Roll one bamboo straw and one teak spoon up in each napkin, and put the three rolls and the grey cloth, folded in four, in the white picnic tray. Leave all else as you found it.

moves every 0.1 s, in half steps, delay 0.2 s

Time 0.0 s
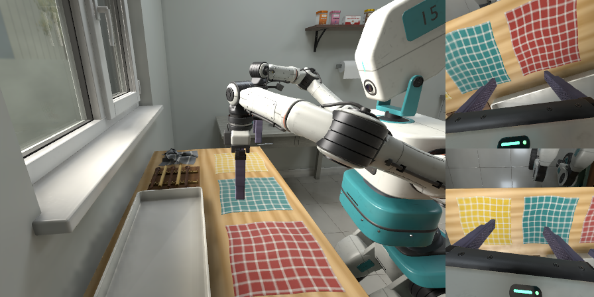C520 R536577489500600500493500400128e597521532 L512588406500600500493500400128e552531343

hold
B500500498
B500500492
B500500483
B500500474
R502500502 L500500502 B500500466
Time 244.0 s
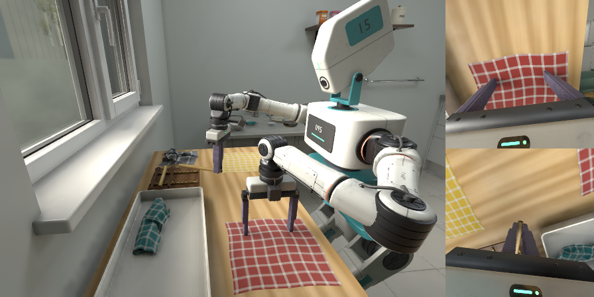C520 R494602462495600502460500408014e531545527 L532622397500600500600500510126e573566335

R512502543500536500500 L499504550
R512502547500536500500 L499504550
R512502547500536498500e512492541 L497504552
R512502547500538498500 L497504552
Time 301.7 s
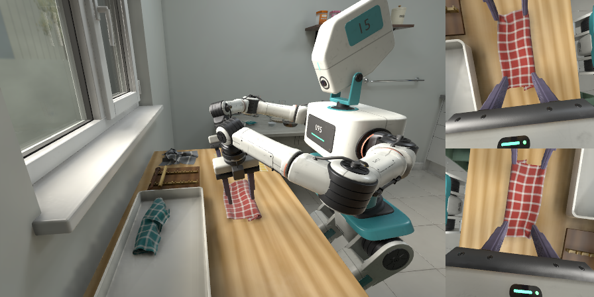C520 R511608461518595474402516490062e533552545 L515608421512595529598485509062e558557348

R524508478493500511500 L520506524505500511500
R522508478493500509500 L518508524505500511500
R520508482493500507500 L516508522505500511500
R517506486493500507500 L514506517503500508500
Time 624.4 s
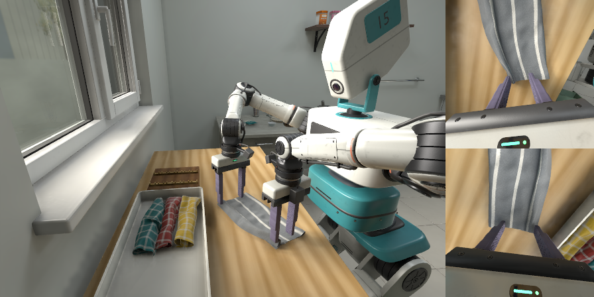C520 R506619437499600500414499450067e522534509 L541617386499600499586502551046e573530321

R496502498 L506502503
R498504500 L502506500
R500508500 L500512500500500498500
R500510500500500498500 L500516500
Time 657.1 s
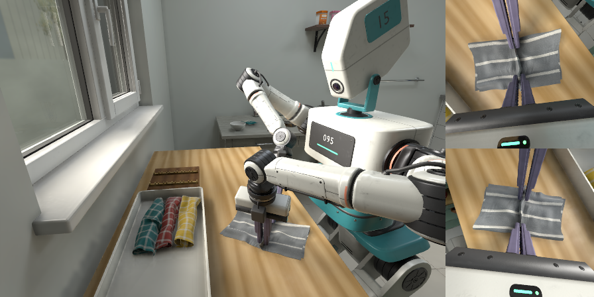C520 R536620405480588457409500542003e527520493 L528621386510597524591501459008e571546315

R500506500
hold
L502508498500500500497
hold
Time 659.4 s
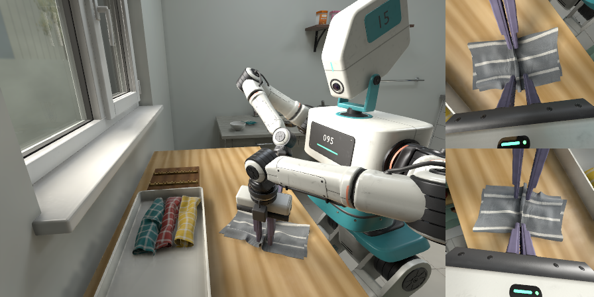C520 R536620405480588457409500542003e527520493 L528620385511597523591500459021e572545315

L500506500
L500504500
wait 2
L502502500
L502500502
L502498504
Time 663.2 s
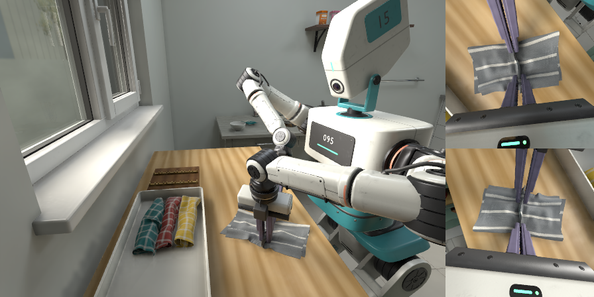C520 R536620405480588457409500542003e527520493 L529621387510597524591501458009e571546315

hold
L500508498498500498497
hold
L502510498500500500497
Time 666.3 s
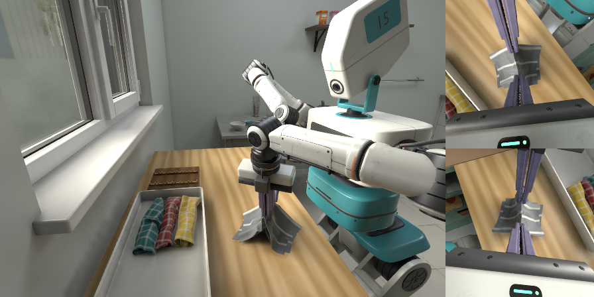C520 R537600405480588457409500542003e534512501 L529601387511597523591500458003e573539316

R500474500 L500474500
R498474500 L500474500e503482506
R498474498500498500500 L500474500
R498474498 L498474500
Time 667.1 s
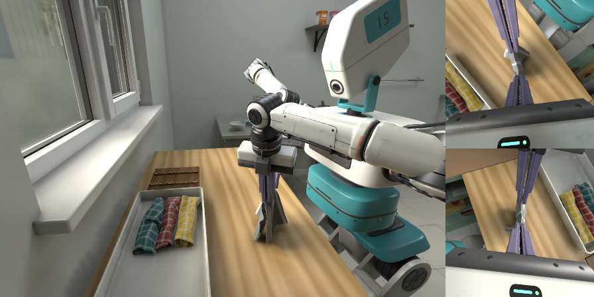C520 R536589405481588457409500541003e536511505 L529590387511597523591500459003e574534318

R492482495500496500500 L495482493500496500500
R491484493500494500500 L493484491500494500500
R485486489500494500500 L491486487500492500500
R481486486500492500500 L489486485500492500500
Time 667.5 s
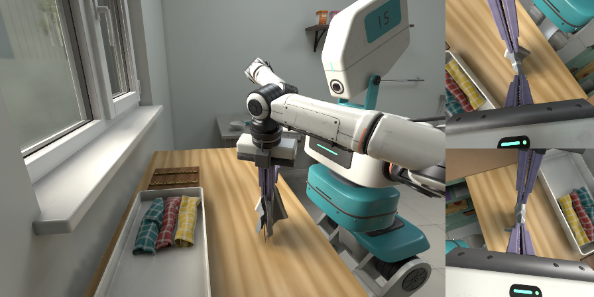C520 R535584404482588457408500539003e536511506 L528585386510597524592500461003e574532318

R481488486500490500500 L488486483500490500500
R481490486500490500500 L487488485500490500500
R485492489500492502500 L489492487500492500500
R489494491500494502500 L493494489500494500500
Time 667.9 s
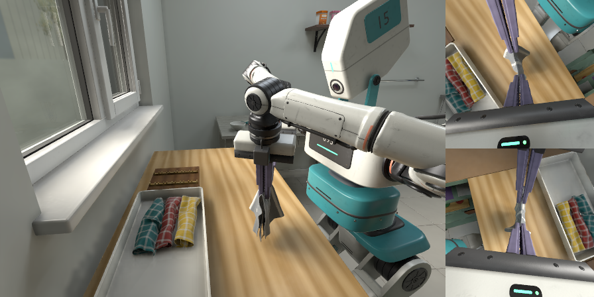C520 R531581401485588456405500532003e534513506 L526582383508597524595500468003e575531318

R494496495498496500500 L496496496500496500500
R498498498
R500500500500500500500 L500500500
R500500500
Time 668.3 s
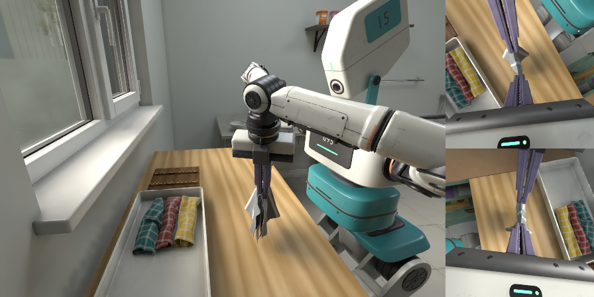C520 R529580400487588455404500529003e532515505 L524581381507597525596500471003e576531317

hold
hold
hold
hold
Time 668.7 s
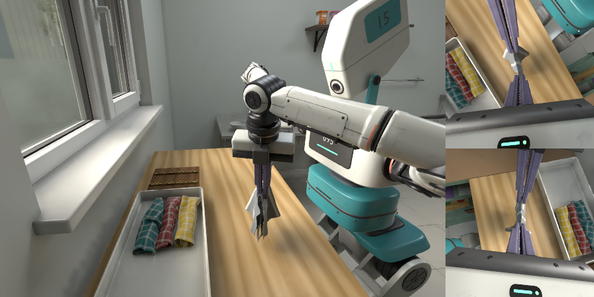C520 R529580400486588455404500529003e532515505 L524581381507597525596500471003e576531317

hold
hold
hold
hold
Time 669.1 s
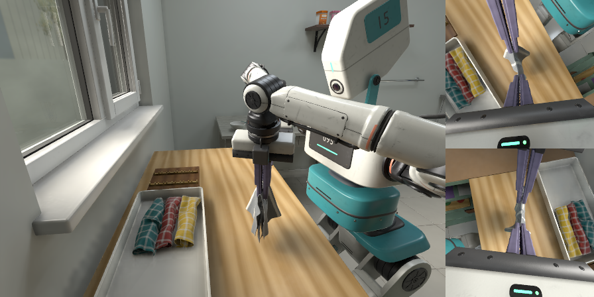C520 R529580400486588455404500529003e532515505 L524581381507597525596500471003e576531317

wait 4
R493500489500496500500 L495502491500496502500
R484502480500492502500 L488502481500492502500
R478502474502490502500 L482502472500490502500
R475502470502490504500 L481502468502490502500
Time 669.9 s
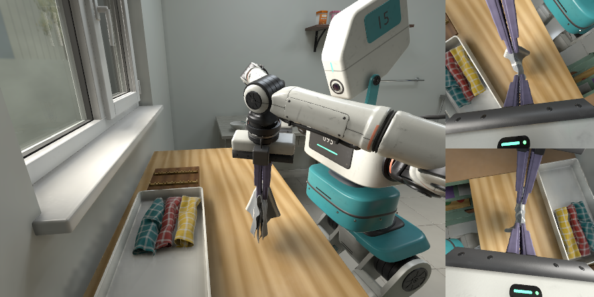C520 R528580398487588455404500527003e532515504 L524581380506597525596501473003e576531317

R473502467500490504500 L481502464502488504500
R471504465500488504500 L479504462500488504500
R469504465500488504500 L477504462500488504500
R469504465500488504500 L477504464500488504500e513500491
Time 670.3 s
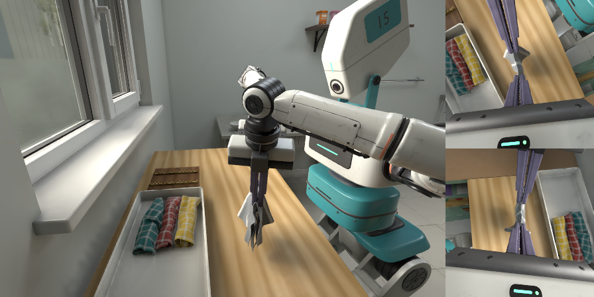C520 R522581391489588455402497519003e529518498 L519581372502597526598503481003e579533314

R469502465499488506500 L477502464499488506500
R469502465499488506500 L475502466499488506500
R469504465499490506500 L477504466499488506500
R469506467499490506500 L477506466499488506500
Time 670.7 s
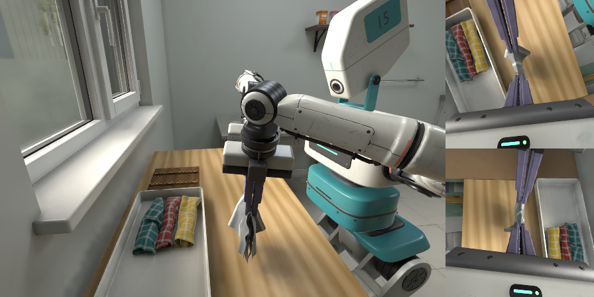C520 R515581383490588454401494510003e526522491 L514582364496597526599506490003e581534312

R471506467499488508500 L477508466501488506500
R469508465499488510500 L477510466501488506500
R469510465499488510500 L475510466499488506500
R469510467499490508500 L475510466499490508500
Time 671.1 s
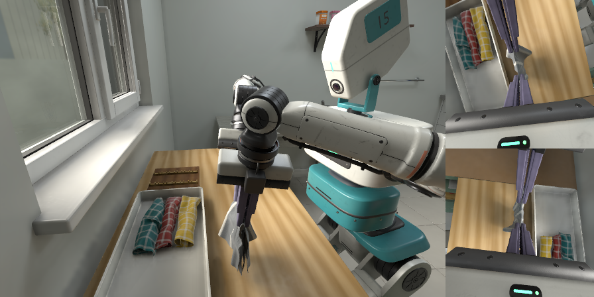C520 R508583376490588453401489501003e524525483 L509584357490596526599511499003e583536310

R467510469499492508500 L475512470499490508500
R467512471499492508500 L473512471499492508500
R466512475499494508500 L470510477499494510500
R466512481499496508500 L470512481499496510500
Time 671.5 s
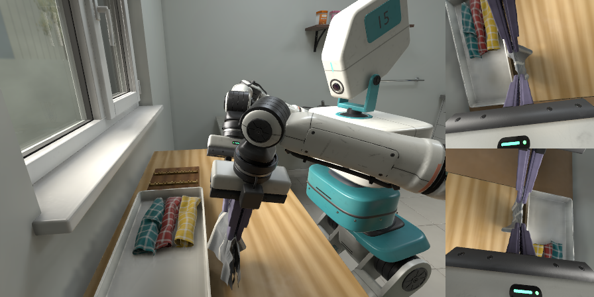C520 R501585369488587452402483493003e523530476 L504586349483595525598516507003e584538309

R467510485499498508500 L469512485499498510500
R465510487499500508500 L467510487499498510500
R463512489499500510500 L465510489499500512500e496502502
R463512491499500512500 L463512491499500512500
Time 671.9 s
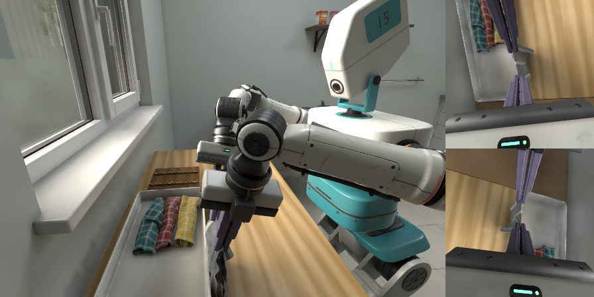C520 R495587365485586452403478491003e523533470 L498589346476594524597522509003e584540308

R465512491497500512500e501502490 L463512491499500512500
R465512491497500512500 L463514491499500512500
R465512493499500512500 L465514493499500510500
R464516495499502510500 L464514497499500510500
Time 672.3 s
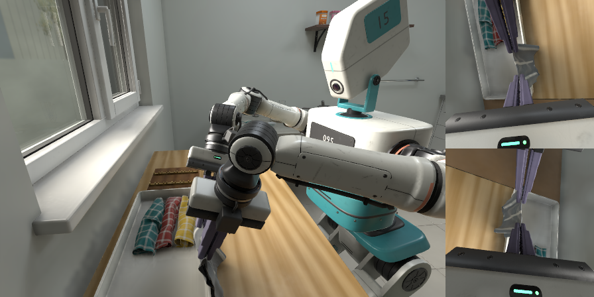C520 R486590362478584450405470491003e523535468 L488592343468592523595531509003e582541309

R464518497499502510500 L464516497499500510500
R464518497499500510500 L464520497499500508500
R464522497499500508500 L464522497499498508500
R464526497499500508500 L464524497499498510500
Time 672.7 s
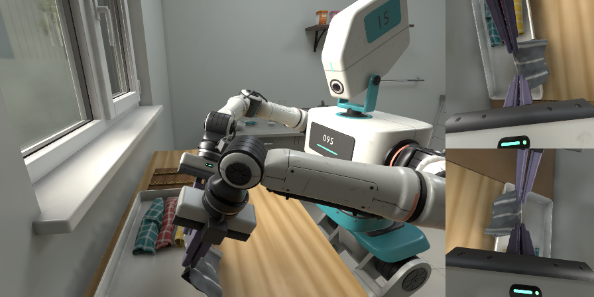C520 R478594361471582450408462492003e522537466 L481595342462590522592537508003e580543309

R464524497499500508500 L464524495499500510500
R466524497499500508500 L464524497499500508500
R468524497499500508500 L466524497499500506500
R472522497499500506500 L472522497499500506500
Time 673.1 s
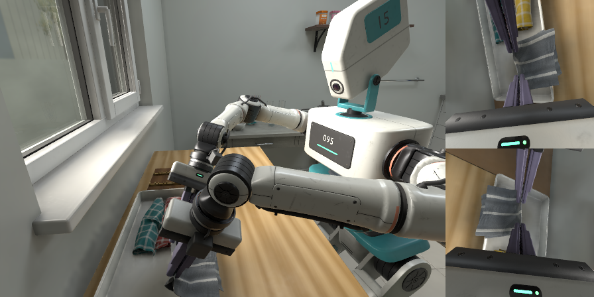C520 R470599360467580450410457492003e522542464 L473601341456587522590543509003e576547311

R476516498499500506500 L478516498499500506500
R484514499 L484512499
R490506499 L490506499500500502500
hold
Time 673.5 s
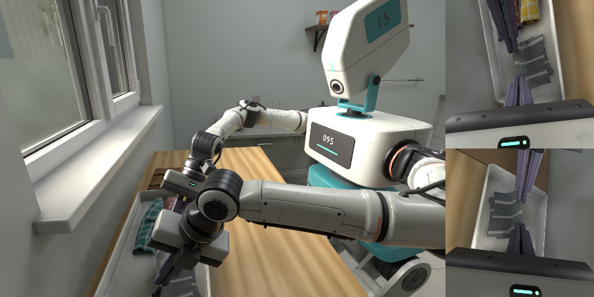C520 R464604360463578450412453492003e521546462 L467605341453586522588546508003e573550313

R500500500
hold
L500502500
R494502499500500502500 L496504500
R488506499 L490506499500500502500
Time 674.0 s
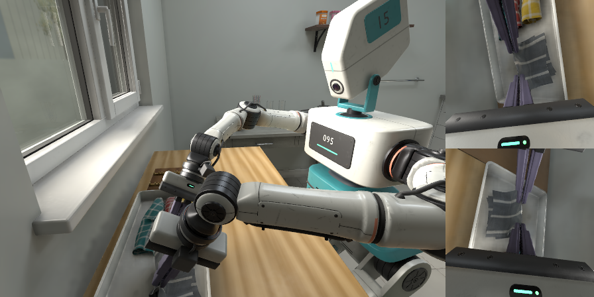C520 R463605360463578450412453492003e521547461 L466606341452585522588547508003e572550313

R486510499500500502500 L484510499500500504500
R484512499500500504500 L482512498
R480512498 L480512498500500504500
R480512498500500504500 L480512498
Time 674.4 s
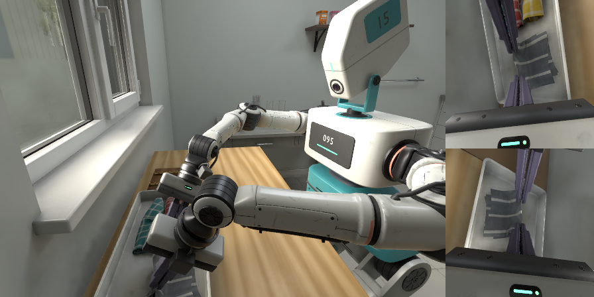C520 R461606359462578449413452492003e521548460 L464607340451585521587548508003e571551314

R480512498 L480512498500500504500
R482514498500500504500 L482512498500500504500
R484512499500500504500 L484512499500500504500
R486512499500500504500 L486512499500500504500
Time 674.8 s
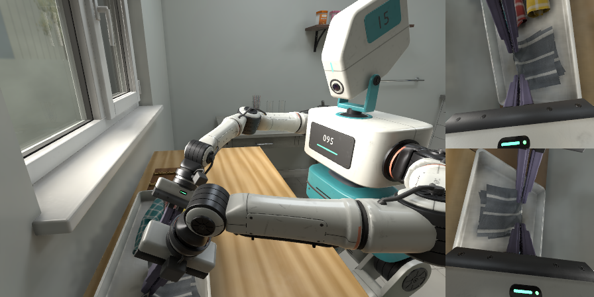C520 R457609359460577449414450492003e522552458 L460610340450584521586550508003e568553316

R488514499500500504500 L488512499500500504500
R490514499500500504500 L490514499500500504500
R490514499500500504500 L490516499500500504500
R492514499500500504500 L490514499500500504500
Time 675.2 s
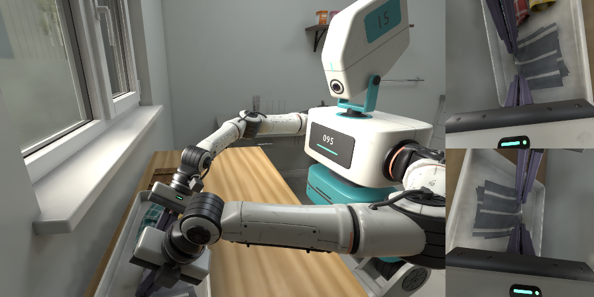C520 R454612359458575449415448492003e522554456 L457613340447582521585552508003e567555317

R492514499 L492512499500500504500
R492512499500500504500 L492512499500500504500
R492508497 L492510499
R492506499500500502510 L492504499500500502500
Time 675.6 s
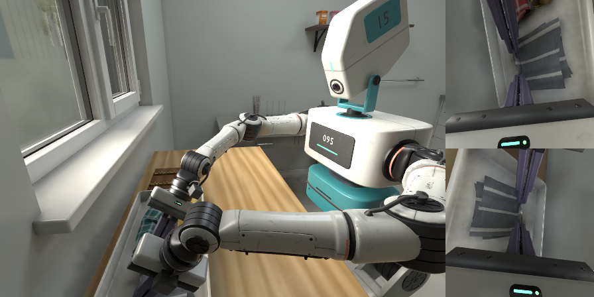C520 R452615359457574449417446492003e522557456 L454616340445581521583555508003e566557317

R492502499500500502504 L492500499
R492500499500500502507 L492500497500498502510
R492498499 L492498497500498502507
R492496499500502500513 L492496499500500502515
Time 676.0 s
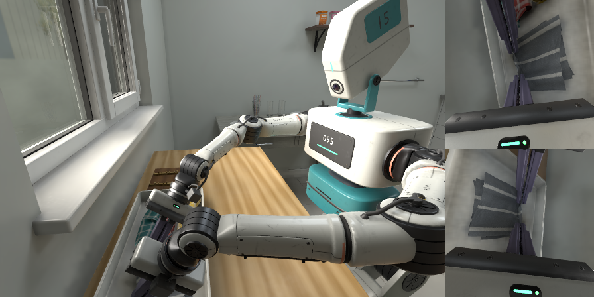C520 R450616358455573449418444492003e522558455 L453617339444580521583556508003e565559318

R492494499 L492494501
R492494499500500502522 L494496499500500500515
R494494499 L494496499
R494494499500500502504 L494494499500500502509
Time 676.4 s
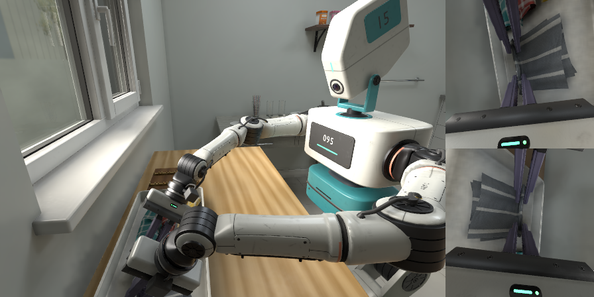C520 R448615358455573449418444492018e523559453 L451616339443579521582557508010e564559319

R496496500 L496496500
R496498500 L496498498
hold
hold
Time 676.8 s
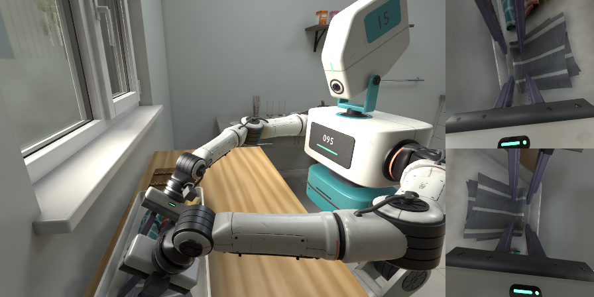C520 R447614358454572449419443492030e524559452 L450615339442579521581557508029e564559319

hold
R500496500 L502496500
R502492500500500500503 L502492500500500500503
R502490500 L502488500e500486500
R502488500500500500504 L502488500500500500505
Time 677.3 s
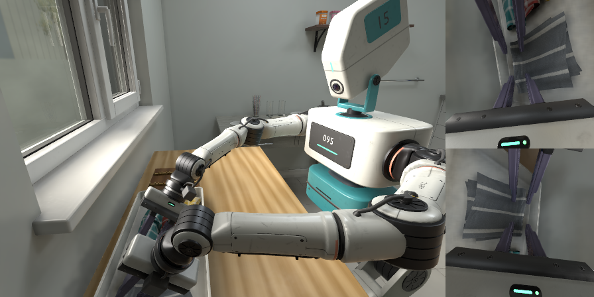C520 R447614358454572449418443492030e524559452 L450615339442579521581557508029e564558320

R502486500 L502486500
R504484500 L504486500
R506484503 L506482501
R508480503500500498503 L510480499500500498500
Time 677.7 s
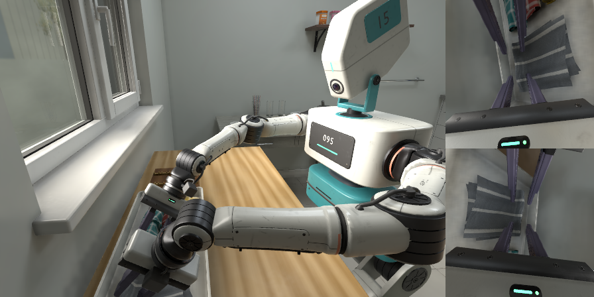C520 R447611358454572449419443492034e524557453 L450613339442579521581557508034e564556319

R512476503 L512476497500500496500
R516472505500500496500 L516472497500500496504
R517470508501500494500 L518470500500500496500
R520470506501500494500 L520470498501500494505
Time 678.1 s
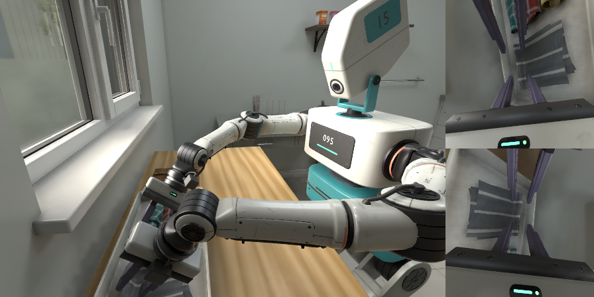C520 R449606359454573449418443492037e523554455 L452608339443580521582556508034e565554318

R520472506500500496500 L518472496
R517474508500500496503 L518474498500502496500
R514478505500498496500 L514480499500502496500
R510484503500500496500 L510484499500500496500
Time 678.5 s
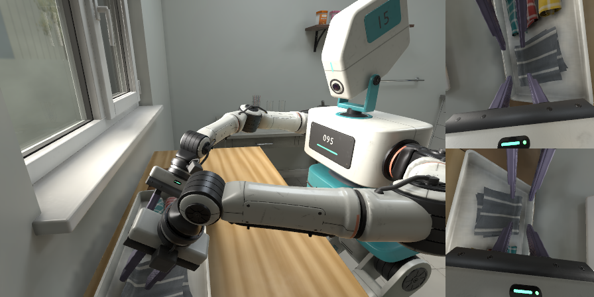C520 R453600360457575449416446492037e522548458 L456601338446581521584554508039e568550317

R506494503 L506492499
hold
hold
hold
